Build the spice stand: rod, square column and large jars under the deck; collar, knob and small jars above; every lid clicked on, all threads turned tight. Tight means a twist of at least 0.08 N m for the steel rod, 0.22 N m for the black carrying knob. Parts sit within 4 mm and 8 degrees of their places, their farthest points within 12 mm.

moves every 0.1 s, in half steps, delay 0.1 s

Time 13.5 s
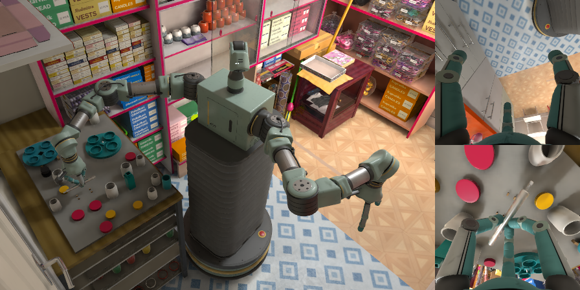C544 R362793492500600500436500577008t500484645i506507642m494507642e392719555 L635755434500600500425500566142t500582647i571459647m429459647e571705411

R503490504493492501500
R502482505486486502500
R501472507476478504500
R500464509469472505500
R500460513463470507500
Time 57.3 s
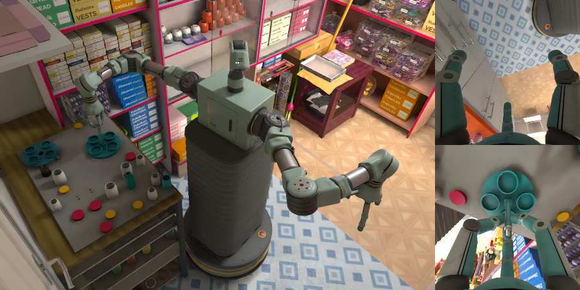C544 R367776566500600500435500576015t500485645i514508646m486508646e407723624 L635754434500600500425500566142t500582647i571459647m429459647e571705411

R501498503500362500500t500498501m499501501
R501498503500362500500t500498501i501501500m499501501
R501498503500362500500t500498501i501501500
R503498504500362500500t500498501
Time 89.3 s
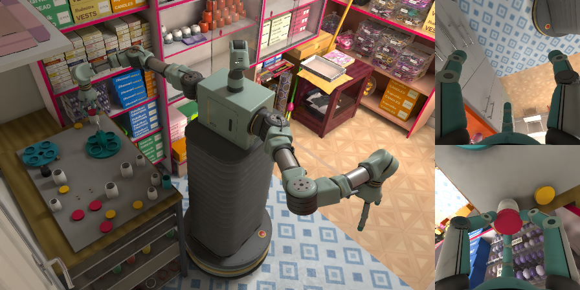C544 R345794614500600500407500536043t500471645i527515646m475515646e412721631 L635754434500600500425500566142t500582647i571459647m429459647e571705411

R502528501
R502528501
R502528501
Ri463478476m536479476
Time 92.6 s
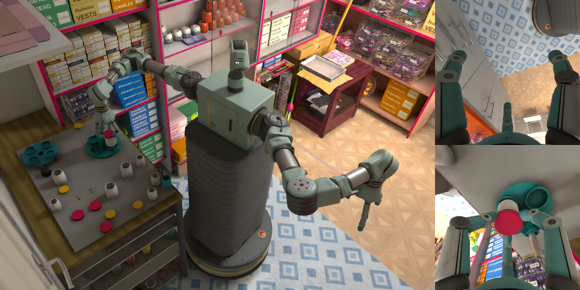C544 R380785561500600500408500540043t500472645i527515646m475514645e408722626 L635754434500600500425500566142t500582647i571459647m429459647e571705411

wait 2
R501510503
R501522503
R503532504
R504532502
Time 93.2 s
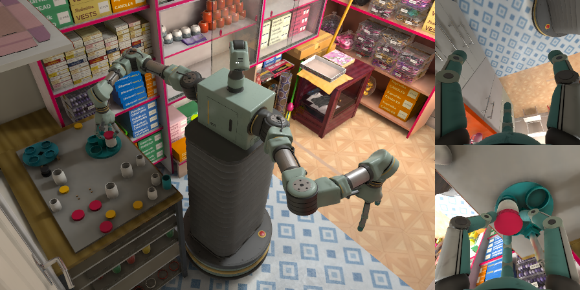C544 R380787561500600500408500540043t500472645i527515646m475514645e408722626 L635754434500600500425500566142t500582647i571459647m429459647e571705411

R502530501
R502526501
hold
R502508501
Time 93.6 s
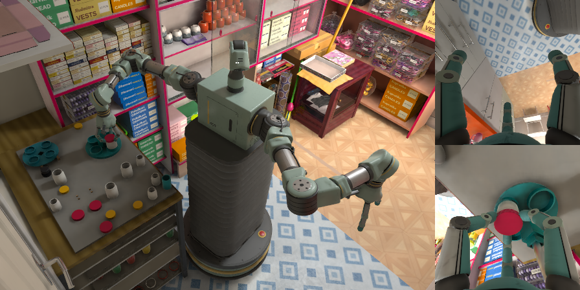C544 R380792561500600500408500540043t500472645i527515646m475514645e408723625 L635754434500600500425500566142t500582647i571459647m429459647e571705411

hold
hold
hold
R501498503
hold
R500500504
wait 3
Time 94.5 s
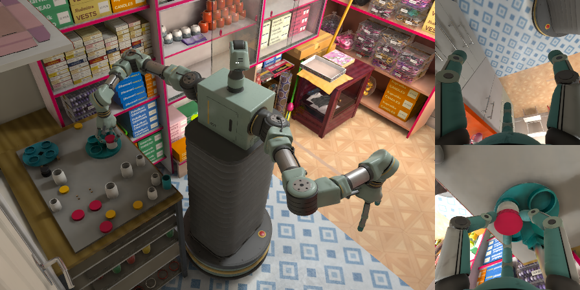C544 R380793561500600500408500539043t500472645i527515646m475514645e408723625 L635755434500600500425500566142t500582647i571459647m429459647e571705411

R499498502t500515494i479488491m520489491
Rt500501500i499500500m501500500
R499496502t500499500i501501500m499501500
R501496503t500498500i502501500m498501500
R501496503t500497500i502501500m498501500
R502494501t500493500i505503500m493504500
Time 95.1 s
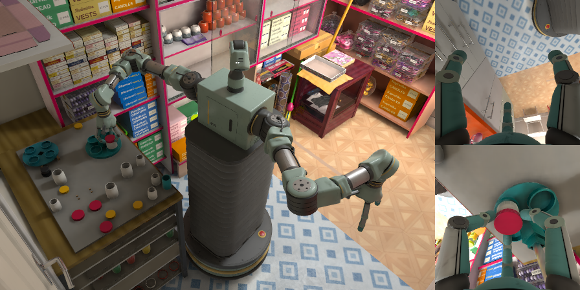C544 R380792561500600500408500540049t500468645i529517646m472516646e408723625 L635755434500600500425500566142t500582647i571459647m429459647e571705411

R502486501t500492500i505503500
R501478498t500494501i504503500m495503501
R501466498500494500500
R502456492500488500500
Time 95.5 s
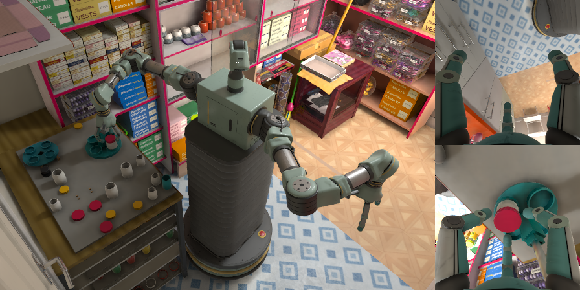C544 R380790561500600500408500539063t500460646i534520646m466520646e408722626 L635754434500600500425500566142t500582647i571459647m429459647e571705411

R501448465500480500500
R500448429500474500500
R501464392500472500500
R500486369500470500500
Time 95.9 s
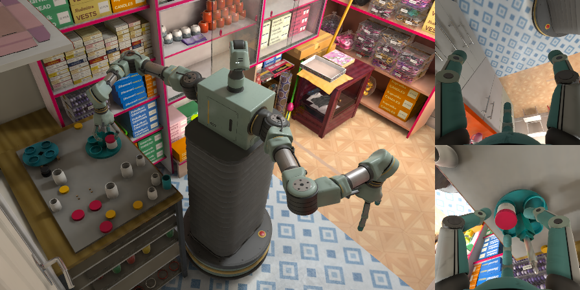C544 R380783555500600500404500529064t500460646i535520646m465520647e406723623 L635754435500600500425500566142t500582647i571459647m429459647e571705411

R502502357500472500500e442528371
R501510354500472500500
R501512354500472500500
R501512354500472500500
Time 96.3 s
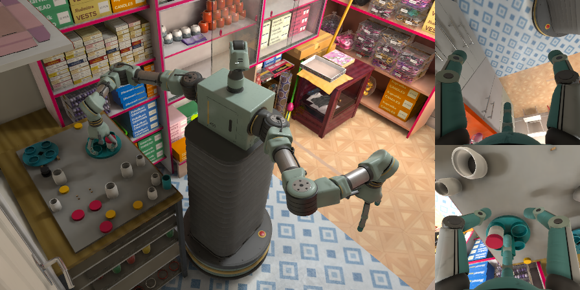C544 R379783532500600500401500514064t500460646i535520646m465520647e396727604 L635755434500600500425500566142t500582647i571459647m429459647e571705411

R502512352499472502500
R502512352499472502500
R500512352499472502500
R499512353499472502500
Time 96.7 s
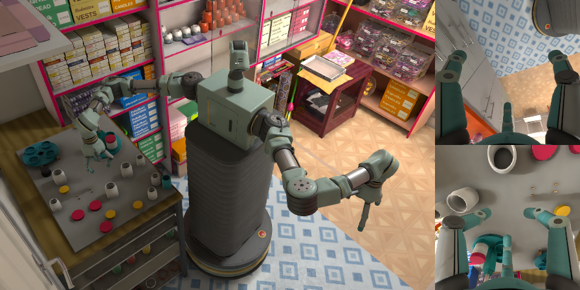C544 R379786508500600500400500498064t500460646i535520646m465520647e392731581 L635755434500600500425500566142t500582647i571459647m429459647e571705411

R501512354500472500500
R501514359499474502500
R502528379497478501500
R502542408497482501500
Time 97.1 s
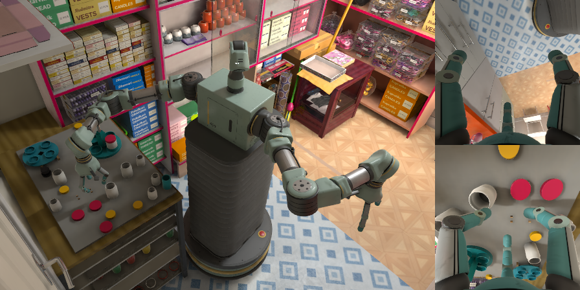C544 R379788485500600501401501483064t500460646i535520646m465520647e393733556 L635755434500600500425500566142t500582647i571459647m429459647e571705411

R501552447
R499550475
R498534495
hold
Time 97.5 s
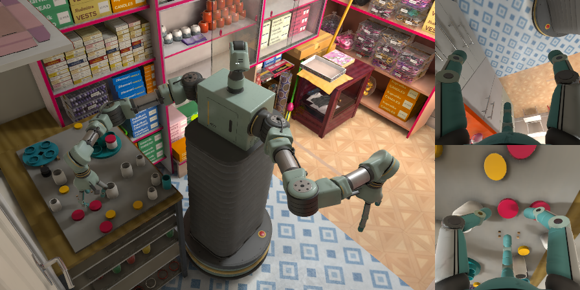C544 R378796475500600500403500477064t500460646i535520646m465520647e397738543 L635755434500600500425500566142t500582647i571459647m429459647e571705411

hold
hold
hold
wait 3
R501516503
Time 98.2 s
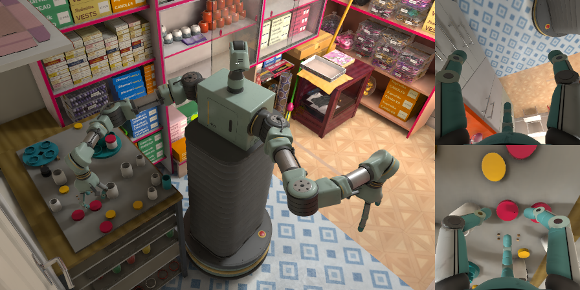C544 R378797475500600500403500477064t500460646i535520646m465520647e397740543 L635755434500600500425500566142t500582647i571459647m429459647e571705411

R501534503
R502548501e514536489
R501548503
R501542503
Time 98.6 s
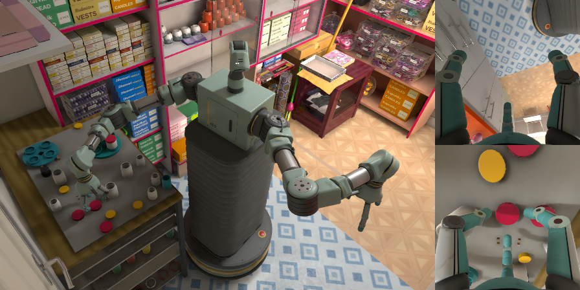C544 R378803475500600500403500477064t500460646i535520646m465520647e398742543 L635755434500600500425500566142t500582647i571459647m429459647e571705411

R501536503
R501524503
hold
hold
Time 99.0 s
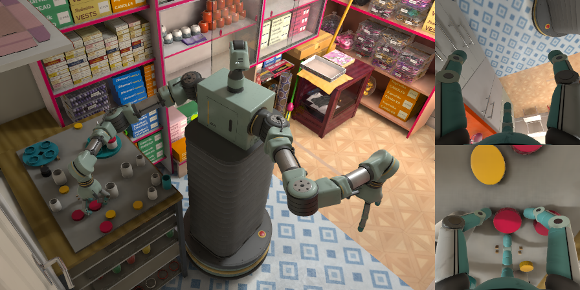C544 R379809475500600500403500477064t500460646i535520646m465520647e400747542 L635755434500600500425500566142t500582647i571459647m429459647e571705411

hold
Rt500504500i497498500m504498500
Rt500512500i490494500m511494500
hold
Rt500503499i496497499m506497498
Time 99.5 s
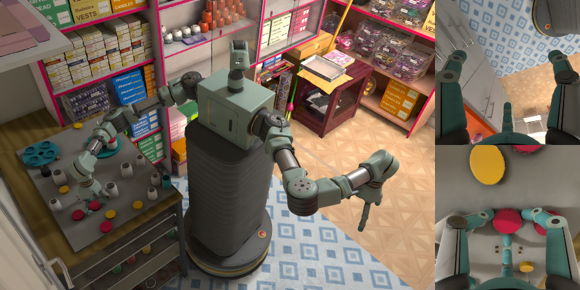C544 R378809475500600500403500477051t500468646i529517646m470517647e400747542 L635755434500600500425500566142t500582647i571459647m429459647e571705411

Rt500513495i483490493m518490492
Rt500525489i470483483m531482483
R501492503t500531485i462479476m537479477
R501472503i463480477
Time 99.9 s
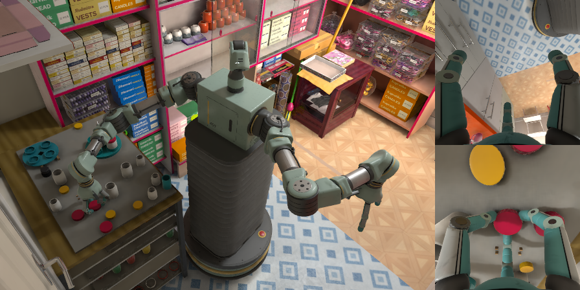C544 R379809475500600500403500477044t500471646i527515645m474515645e400747542 L635755434500600500425500566142t500582647i571459647m429459647e571705411

R500446504
R504414511i464479477
R510392520
R522386542
